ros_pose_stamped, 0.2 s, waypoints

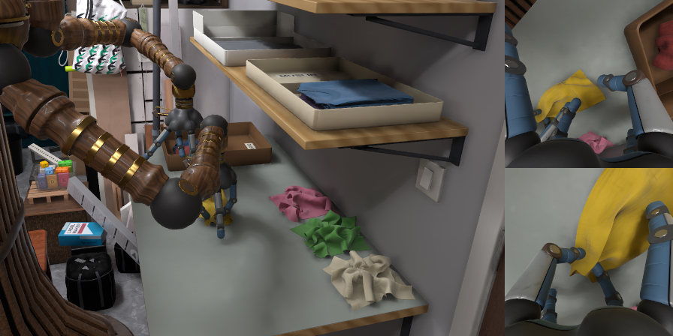R 562 0 818, -1 0 -100, 100 0 -1, 20, tips 0 -22 177, 127 0 171, 0 17 177, -127 0 171. L 499 250 913, 0 -1 -100, -26 97 -1, 54, tips 0 36 179, 146 0 158, 0 -37 179, -146 0 157. Camera 379 -1275 1552, 21 89 -41, 98 -22 3
right_pose: {position: {x: 0.5619, y: -0.0002, z: 0.8181}, orientation: {x: -0.708, y: -0.707, z: 0.002, w: 0.002}}
right_gripper: {position: 0.0201}
right_thumb: {thumb_x: 0.0000, thumb_y: -0.0224, thumb_z: 0.1774}
right_index: {index_x: 0.1271, index_y: -0.0002, index_z: 0.1711}
right_middle: {middle_x: 0.0003, middle_y: 0.0174, middle_z: 0.1769}
right_ring: {ring_x: -0.1267, ring_y: 0.0000, ring_z: 0.1711}
left_pose: {position: {x: 0.4989, y: 0.2498, z: 0.9130}, orientation: {x: 0.129, y: -0.992, z: 0.003, w: 0.000}}
left_gripper: {position: 0.0537}
left_thumb: {thumb_x: 0.0000, thumb_y: 0.0363, thumb_z: 0.1789}
left_index: {index_x: 0.1461, index_y: 0.0001, index_z: 0.1576}
left_middle: {middle_x: 0.0000, middle_y: -0.0370, middle_z: 0.1788}
left_ring: {ring_x: -0.1455, ring_y: 0.0000, ring_z: 0.1574}

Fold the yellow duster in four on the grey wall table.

right_pose: {position: {x: 0.5535, y: -0.0003, z: 0.8216}, orientation: {x: -0.707, y: -0.707, z: 0.002, w: 0.002}}
right_gripper: {position: 0.0504}
right_thumb: {thumb_x: 0.0000, thumb_y: -0.0362, thumb_z: 0.1790}
right_index: {index_x: 0.1429, index_y: -0.0003, index_z: 0.1600}
right_middle: {middle_x: 0.0003, middle_y: 0.0358, middle_z: 0.1789}
right_ring: {ring_x: -0.1414, ring_y: 0.0000, ring_z: 0.1610}
left_pose: {position: {x: 0.4988, y: 0.2497, z: 0.9131}, orientation: {x: 0.129, y: -0.992, z: 0.003, w: 0.000}}
left_thumb: {thumb_x: 0.0000, thumb_y: 0.0369, thumb_z: 0.1789}
left_index: {index_x: 0.1461, index_y: 0.0001, index_z: 0.1577}
left_middle: {middle_x: 0.0000, middle_y: -0.0372, middle_z: 0.1787}
left_ring: {ring_x: -0.1456, ring_y: 0.0000, ring_z: 0.1573}
